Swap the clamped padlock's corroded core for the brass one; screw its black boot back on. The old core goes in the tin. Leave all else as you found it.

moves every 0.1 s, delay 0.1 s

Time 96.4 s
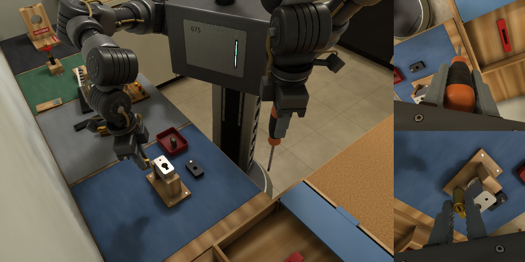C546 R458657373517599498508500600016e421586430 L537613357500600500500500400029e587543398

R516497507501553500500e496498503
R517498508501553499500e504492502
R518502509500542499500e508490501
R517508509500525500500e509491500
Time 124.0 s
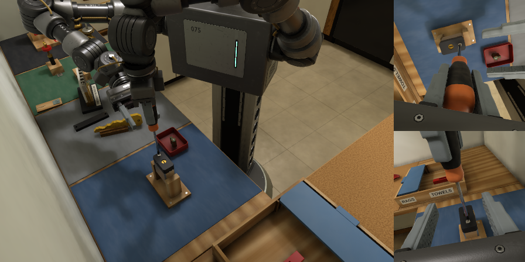C546 R460639392553526419416500445059e371600478 L466626383500600500475500597029e529554400

L501500501500438500500e502500500
L501500500500438500500e501501499
L501500500500438500500e501500499
L501500500500438500500e501500499
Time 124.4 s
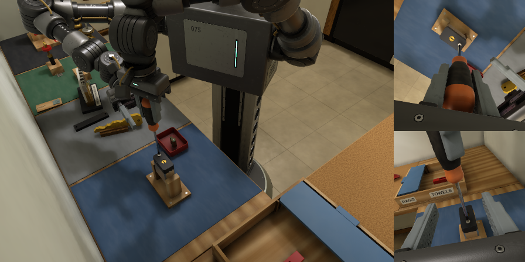C546 R461639392553526419416500445059e371600478 L467626383500600500409500542029e530554400

L501500501500439500500e501499500
L501500501500439500500e501499501
L501500501500438500500e501499501
L500500501500438500500e501499501
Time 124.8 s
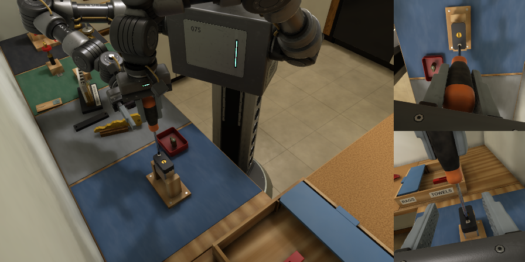C546 R460639392553526419416500445059e371600478 L467626383500600500410500457029e530554400

L500500501500438500500e500501499
L500500501500442500500e500501499
L500503501500463500500
L500506500500490500500
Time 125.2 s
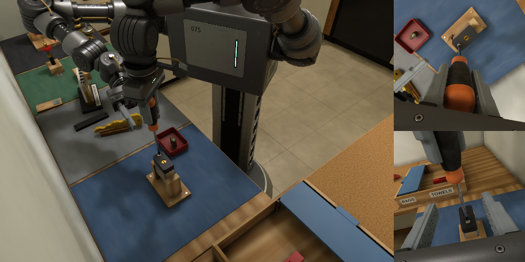C546 R460639392553526419416500445059e371600478 L467627383500600500476500403029e530554400

L501505500500522500500
L501504499500547500500
L501503499500559499500
L500503498500562499500
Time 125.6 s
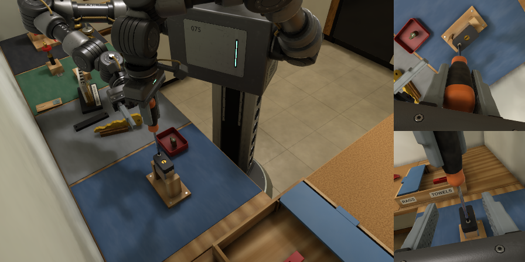C546 R461639392553526419416500445059e371600478 L467628384499600500456500410029e531553400

L500503499499563499500
L500503499499563499500
L500503499499563500500
L500503499499563500500
